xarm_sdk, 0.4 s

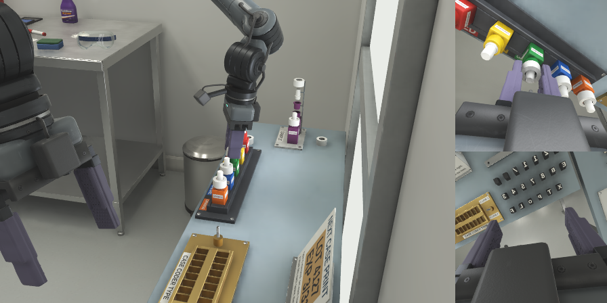R 380 -274 271, 34 0 -94, 0 -100 0, 94. L 251 315 86, -11 -3 -99, 62 -78 -4, 27. Base. Camera 713 -544 586, -43 78 -46, 87 49 1
right.set_servo_cartesian([379.5, -274.3, 271.3, 179.7, -20.0, 0.0])
right.set_gripper_position(850)
left.set_servo_cartesian([250.9, 315.0, 86.3, -177.6, 5.9, 38.8])
left.set_gripper_position(244)
base.move(0.0, 0.0, 0.0)

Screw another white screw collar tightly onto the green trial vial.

left.set_servo_cartesian([250.6, 314.8, 84.0, -178.8, 3.2, 38.7])
left.set_gripper_position(137)
base.move(0.0, -0.1, 0.0)
